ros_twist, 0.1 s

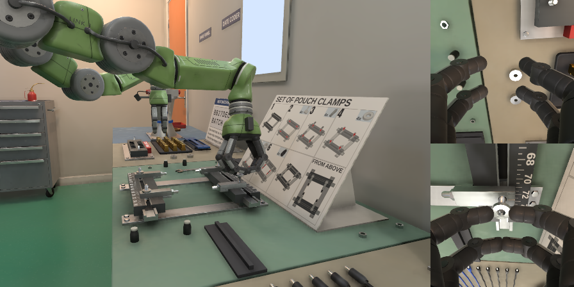R 553 -97 73, -7 -30 -95, 100 0 -7, 13, tips 18 -15 131, 18 14 131, -18 5 130, -18 -6 130. L 428 413 129, 0 -1 -100, 9 100 -1, 33, tips 18 25 147, 18 -24 147, -18 -24 146, -18 25 147. Base. Camera 261 -711 273, 33 93 -18, 94 -33 1

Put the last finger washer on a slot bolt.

right_twist: {linear: {x: 0.004, y: 0.005, z: -0.014}, angular: {x: 0.00, y: 0.00, z: 0.00}}
right_gripper: {position: 0.000}
right_thumb: {thumb_x: 0.000, thumb_y: 0.000, thumb_z: 0.000}
right_index: {index_x: 0.000, index_y: 0.000, index_z: 0.000}
right_middle: {middle_x: 0.000, middle_y: 0.000, middle_z: 0.000}
right_ring: {ring_x: 0.000, ring_y: 0.000, ring_z: 0.000}
left_twist: {linear: {x: 0.000, y: 0.000, z: 0.000}, angular: {x: 0.00, y: 0.00, z: 0.00}}
left_gripper: {position: 0.034}
left_thumb: {thumb_x: 0.000, thumb_y: 0.000, thumb_z: 0.000}
left_index: {index_x: 0.000, index_y: 0.000, index_z: 0.000}
left_middle: {middle_x: 0.000, middle_y: 0.000, middle_z: 0.000}
left_ring: {ring_x: 0.000, ring_y: 0.000, ring_z: 0.000}
cmd_vel: {linear: {x: 0.000, y: 0.000}, angular: {z: 0.00}}
